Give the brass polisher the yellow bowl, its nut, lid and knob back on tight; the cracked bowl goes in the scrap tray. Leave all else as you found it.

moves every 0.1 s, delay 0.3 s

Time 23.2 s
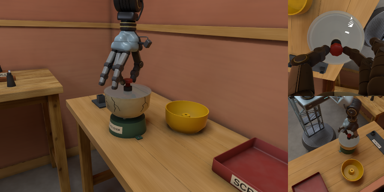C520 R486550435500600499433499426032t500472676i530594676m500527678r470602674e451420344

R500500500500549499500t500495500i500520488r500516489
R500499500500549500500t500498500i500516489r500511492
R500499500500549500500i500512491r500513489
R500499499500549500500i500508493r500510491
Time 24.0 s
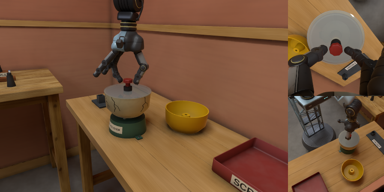C520 R486550435499600500407499538044t500465676i530623659m500533678r470620661e439413354

R500500500500549500500i500503497
R500499500500549500500
R500500500499549500500i500507494
R500500499499550499500
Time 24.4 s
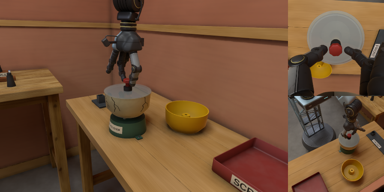C520 R487550435500600500454499589044t500465676i530619662m500533678r470625657e433411360

R499500500500550499500
R499499500500549499500i500503497
R500500500500549500500
R501500500500549500500
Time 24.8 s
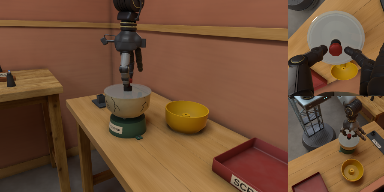C520 R487550435500600500522500598044t500465676i530622660m500533678r470625657e427410365

R500500500500549500500i500503497
R500499500500549500500
R500500500499550500500
R500500500499550500500
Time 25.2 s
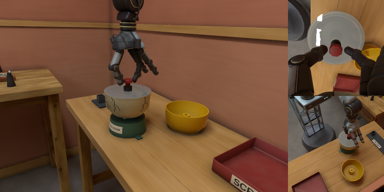C520 R486550435500600500580500561044t500465676i530622659m500533678r470625657e422409371

R500500500499549499500
R500500500500549499500
R499500500500549499500
R500501500500549500500
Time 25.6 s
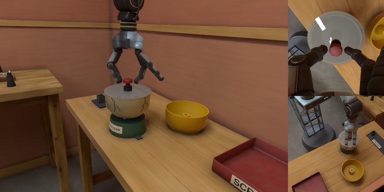C520 R487550435500600500600500495044t500465676i530622659m500533678r470625657e417409376

R500500500499549500500
R500500500499550500500
R500500500500550499500
R500500500500549499500
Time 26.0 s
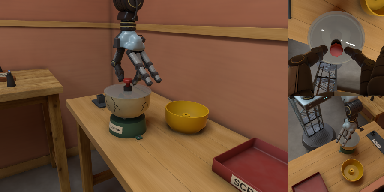C520 R486550435500600500573500432044t500465676i530622659m500533678r470625657e412410382

R500500500500549500500
R500500500499549500500
R500500500499549500500
R500499500500548500500e489506513
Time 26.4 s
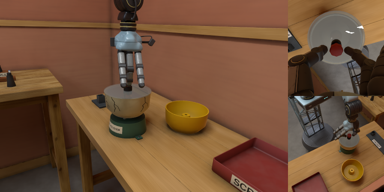C520 R487550435500600500512500401044t500465676i530622659m500533678r470625657e407412388

R500500500500544500500
R500500500500537500500
R500500500499522500500
hold
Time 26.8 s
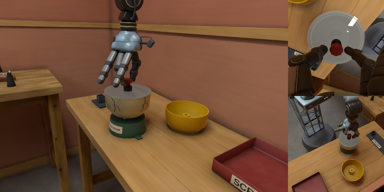C520 R486550435500600500446500416044t500465676i530622659m500533678r470625657e402414394

hold
hold
hold
Rt500503500i500502498m500497500
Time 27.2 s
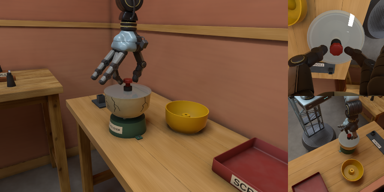C520 R486550435499600500420499440044t500465676i530622659m500533678r470625657e399416397

Rt500507500m500493500
Rt500510500m500490500
Rt500502499m500497499r500499501
R500500500t500507498i500500499m500488496r500497503
Rt500514495i500497502m500477491r500494505
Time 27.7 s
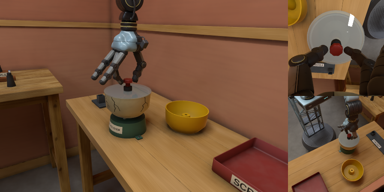C520 R487550435499600500421499439040t500467676i530622660m500530678r470625657e399416397

Rt500519493i500494505m500471488r500491507
Rt500517494i500494504m500472489r500492506
R500499500500493500500t500518494i500496503m500471489r500492506
R500499500501480500500i500496503r500492505
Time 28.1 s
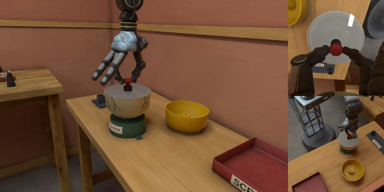C520 R486550435499600499421499439029t500473675i530618663m500525677r470622659e399416397

R500499500501466500500i500494504r500492505
R500500500501456500500i500497502r500492505
R500500500500451500500r500492505
R500499500500449500500i500498501r500492505
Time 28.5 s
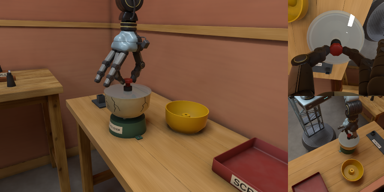C520 R486550435499600500428499430028t500473675i530611668m500525677r470612667e400415396

R501499500501449500500r500492504
R501499500501449500500
R500499500501450500500i500497502m500471488
R500499501500450500500i500497502r500497501
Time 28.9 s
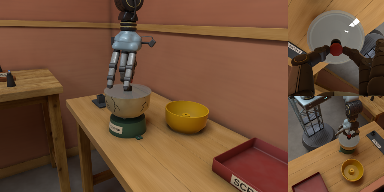C520 R486550435500600499486499401028t500474675i530607671m500525677r470602673e405413390

R501499501501450500500
R501499501501449501500i500499500
R501499501501449501500
R501499501500450501500
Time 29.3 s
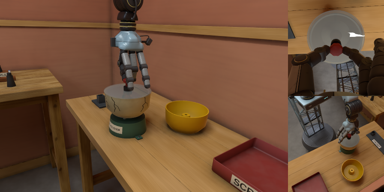C520 R486550435500600499554499416028t500474675i530604673m500525677r470596676e410411384

R500499501501450500500i500497501
R500499501501450500500
R500499501501449501500i500496502
R500499501500449501500i500496502
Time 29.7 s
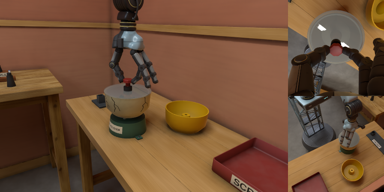C520 R486550435500600499596499471028t500473675i530602673m500525677r470595676e415410378

R500499501500450501500
R500499501500450500500
R500499501500449501500t500519493i500498501m500472489
R499499501500449501500
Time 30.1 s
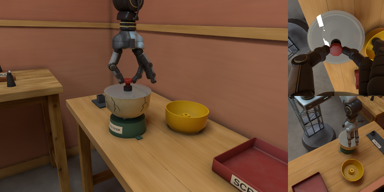C520 R487550435501600500591500541028t500473675i530598675m500524677r470595676e420409372

R499499501500450501500
R499499501500450501500e517502484
R499499501500450501500
R500499500500449501500
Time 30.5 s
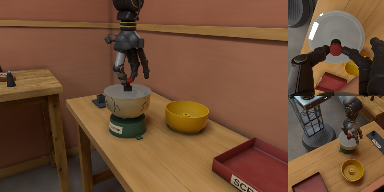C520 R487550435500600500542500591028t500473675i530596676m500524677r470595676e425409367

R499499500500449501500
R500499500500450501500
R500499500500450501500
R499499500500450500500
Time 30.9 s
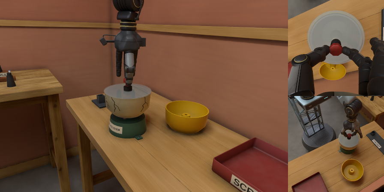C520 R487550435500600500473500596028t500473675i530595676m500524677r470595676e431410361

R500500500500449500500
R500499500500449500500
R500499500500450501500
R500500500500450501500
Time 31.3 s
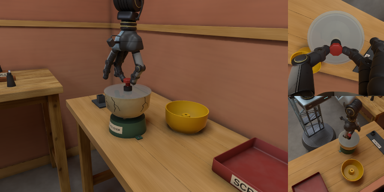C520 R487550435500600500417500555028t500473675i530595676m500524677r470595676e437412356

R500499500500450501500
R500499500501450500500
R500500500501453500500
R500499500500458500500
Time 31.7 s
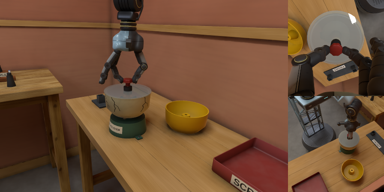C520 R486550435499600500401499487028t500473675i530595676m500525677r470595676e444415350

R501499501500470500500
R500499501500485500500
hold
hold
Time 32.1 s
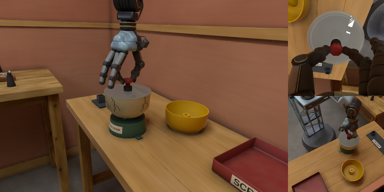C520 R486550435500600500429500429028t500473675i530595676m500525678r470595676e450419344

R500500500500502500500t500514495m500478492
R500500500500504500500t500505499m500492498
R501499500500507500500t500499500m500500501
R500500500501511500500m500501500
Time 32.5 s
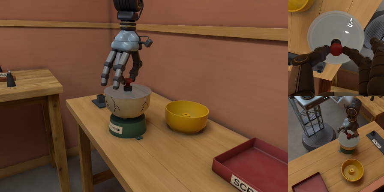C520 R486550435500600499440499420028t500474675i530595676m500525678r470595676e452420343

R500500500500521500500t500499500
R500500500500531500500t500499500m500500499
R500500501500540500500t500497500m500502500
R500500500500546499500t500493500i500510495m500505500r500510495
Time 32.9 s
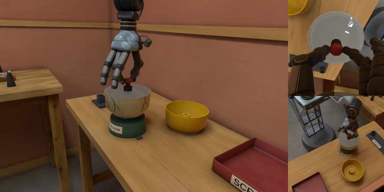C520 R487550435500600500433500426032t500472676i530595676m500527679r470595676e451419344

R500500500500549499500t500494500i500517491m500506500r500519489
R499499500500549500500i500521487m500503500r500520488
R500500499500549500500i500517487r500519487
R500500499499550500500i500510492r500513491
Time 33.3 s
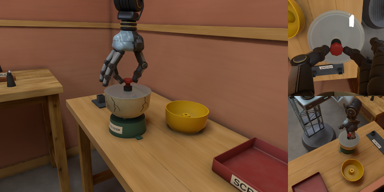C520 R487550435499600500405499469037t500469676i530597676m500529678r470596675e446416349

R499500500499550500500i500508493r500508494
R500500500500550499500i500508493r500504497
R501499499500549499500i500505496
R500500499500549500500i500505496r500501499
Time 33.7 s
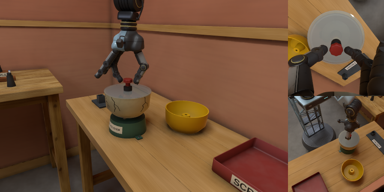C520 R487550435499600500407499538044t500465676i530616664m500533678r470620661e439413354

R500500500500549500500i500505496
R500500500500549500500
R499499500499549499500r500502498
R499500500499550499500
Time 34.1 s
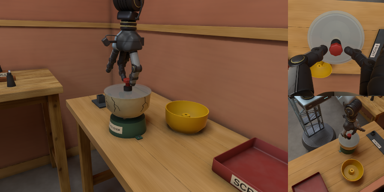C520 R487550435500600501454499589044t500465676i530622660m500533678r470624657e433411360

R500500500500550500500
R500500500500549500500
R500500500500549500500
R499500500499549499500
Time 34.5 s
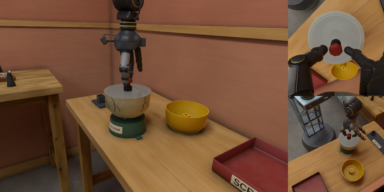C520 R486550435500600500522500598044t500465676i530624657m500533678r470623659e427409366

R500500500499549499500
R500500500500549500500
R500500500500550500500
R500500499500550500500
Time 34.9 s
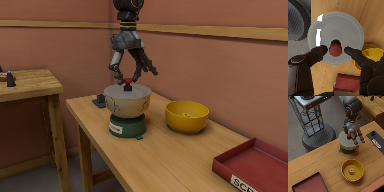C520 R486550435500600500580500561044t500465676i530625657m500533678r470623659e422409371

R500500500500549499500
R500500500500549499500
R500500500499549500500
R500500500499549500500
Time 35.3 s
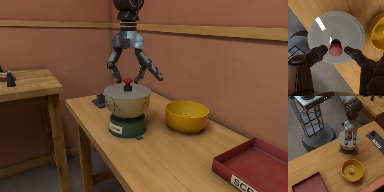C520 R487550435500600500600500495044t500465676i530625657m500533678r470623659e417409376

R500501501499549500500
R500500500500549499500
R500500500500550499500e489503511
R500500500500550500500
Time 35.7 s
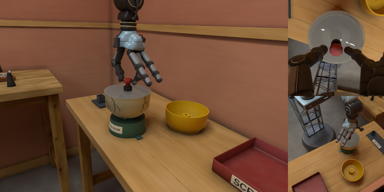C520 R487550435500600500573500432044t500465676i530625657m500533678r470623659e412410382

R500500500500549500500
R500500500499549500500
R499500500499549500500
R500500500499548500500
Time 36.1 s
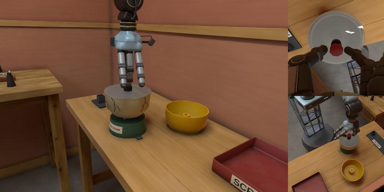C520 R487550435500600500512500401044t500465676i530625657m500533678r470623659e407411387

R500500500499544500500
R500500500500537499500
R501500500500522499500
hold
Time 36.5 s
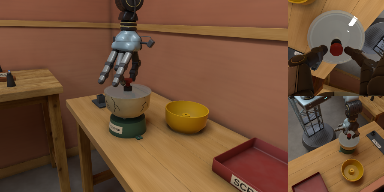C520 R486550435499600500446500416044t500465676i530625657m500533678r470623659e402414393

hold
hold
hold
Rt500503500m500496500r500502498
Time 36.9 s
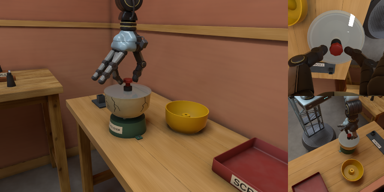C520 R486550435500600500420500440044t500465676i530625657m500533678r470623659e399416397

Rt500507500m500492500
Rt500510500m500490500
Rt500505500m500494500
Rt500505500m500500499
Rt500503499i500499501m500492497r500502498
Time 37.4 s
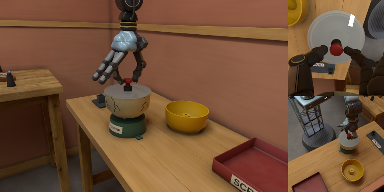C520 R487550435500600500421500439039t500468676i530625657m500529678r470622659e399416397

Rt500511496i500495504m500480493r500499501
Rt500517493i500493506m500469488r500495504
R500500500500493500500t500519493i500493506m500468487r500492506
R500500500500480500500i500492506m500468487r500491507
R500500500500465500500i500492506r500492506
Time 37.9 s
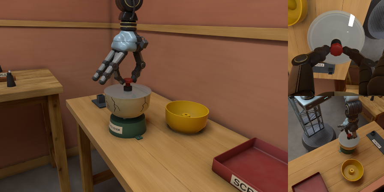C520 R486550435500600500421500439029t500473676i530622659m500526678r470621661e399416397

R500500500500456500500i500492506r500492505
R500499500500451501500i500492505r500495503
R500499500501450501500i500492505r500496502
R501500500501449500500r500494503
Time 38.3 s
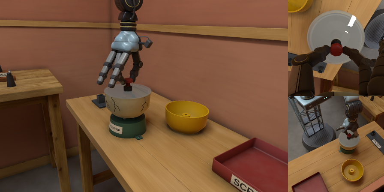C520 R486550435500600499445499416028t500474675i530613667m500525678r470611668e401414395

R501499500501449500500i500494503
R501499500500450500500r500494503
R501499500500450501500i500495502r500494503
R501499501501449500500i500495502r500495503
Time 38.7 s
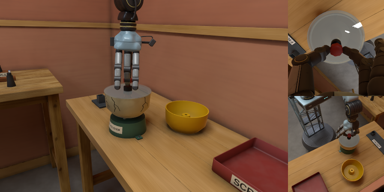C520 R486550435500600499513499401028t500474675i530605672m500525678r470604672e406412388

R501499501501449500500
R501499501501450500500i500496502r500497501
R501499501500450501500t500519493m500469487r500499500
R501499501500450501500
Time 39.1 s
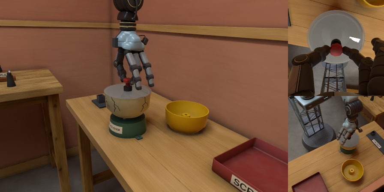C520 R486550435501600499574499433028t500474675i530598675m500525678r470597676e411410382

R500499501501449501500r500499500
R500499501501449501500
R500499501501450501500
R500499501500450500500
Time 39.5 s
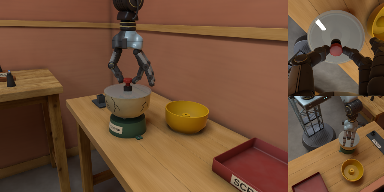C520 R486550435501600499600499497028t500473675i530595676m500525678r470596676e416409377

R500499501500449500500
R500499501500449501500
R500499501500450501500
R499499501500450501500
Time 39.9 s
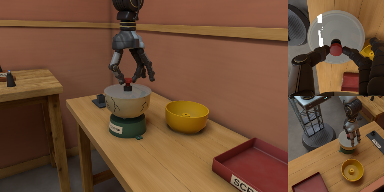C520 R487550435501600500577499564028t500473675i530595676m500525678r470594676e421409371

R499499501500450501500
R499499501500449501500
R499499501500449501500
R499499501500450501500
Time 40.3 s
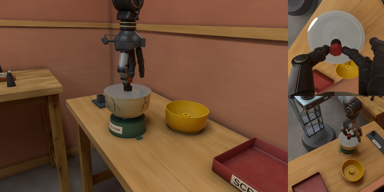C520 R487550435501600500517500599028t500473676i530595676m500525678r470594676e426409366

R499499500500450501500e517505484
R499499500500450501500
R500499500500449500500
R500499500500449500500
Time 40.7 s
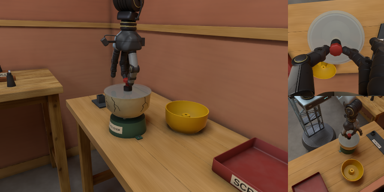C520 R487550435500600500449500586028t500473676i530595676m500524678r470594676e432411361

R500499500500450501500
R500499500500450501500
R500499500500450501500
R500499500501449500500
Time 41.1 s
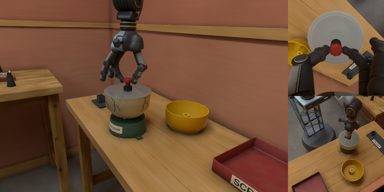C520 R486550435500600500405500531028t500473676i530595676m500525678r470594676e439413354

R500499500501450501500
R500499500500453501500
R500499500500459500500
R500499500500470500500
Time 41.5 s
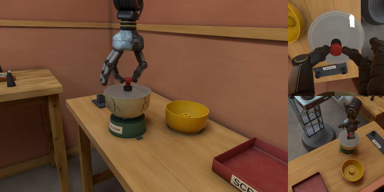C520 R486550435500600500408500461028t500473676i530595676m500525678r470594676e445416349

R500499500500485500500
hold
hold
hold
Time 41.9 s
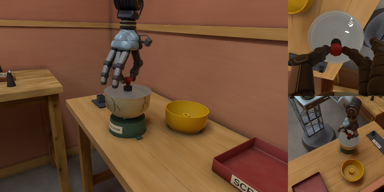C520 R486549435500600500439499421028t500473676i530595676m500525678r470594676e451419343

R501490499
R502481498500501500500t500520492m500470488
R506479492500503500500
R511486484500506500500
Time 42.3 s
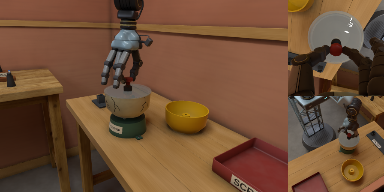C520 R486549435500600499439499420028t500473676i530595676m500525678r470594676e451419343

R520497473500509500500
R526505464500512500500
R530511458500513500500
R532513457500513500500
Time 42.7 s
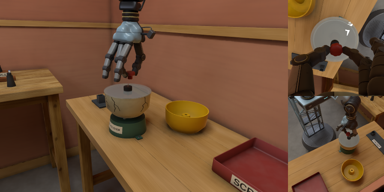C520 R490542431500600500435500424028t500473675i530595676m500525678r470594676e448416340

R532515456500514500500
R531518457500514500500
R527526461500514500500
R523534468500513499500
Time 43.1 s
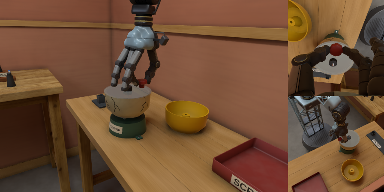C520 R502546414500600500423500437028t500473675i530595676m500525678r470594676e449416332

R517544477500513499500
R512550485500514499500
R508554489500514499500
R507554490499513499500
